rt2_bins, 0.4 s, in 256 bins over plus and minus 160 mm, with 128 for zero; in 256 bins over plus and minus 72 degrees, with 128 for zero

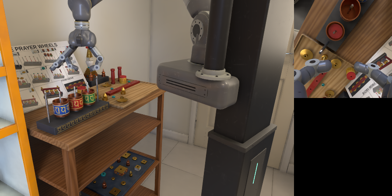R 531 244 174, 2 3 -100, 61 79 4, 46, tips 0 -36 158, 30 123 158, 0 34 161, -30 122 160. Base. Camera -381 669 396, 71 -62 -34, -65 -76 2

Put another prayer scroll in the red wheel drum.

0 184 111 102 128 128 174 177 128 128 128 128 130 126 128 128 128 128 129 127 128 128 128
